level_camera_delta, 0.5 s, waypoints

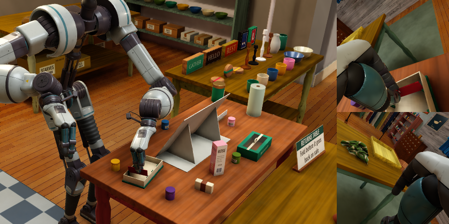R -301 785 1241, 9 94 -33, 49 -33 -81, 30, tips 21 23 153, 22 93 155, 8 54 93. L -56 976 1445, 8 98 -17, 23 15 96, 0, tips 22 -50 153, 25 -66 155, 9 -56 78. Base. Camera 1039, 3 44 90, 100 -6 0

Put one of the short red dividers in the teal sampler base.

R500500500500500500501t500499500i500500500m500500500 L503512499503500507501t503488496i502513495m500500500 B500500500
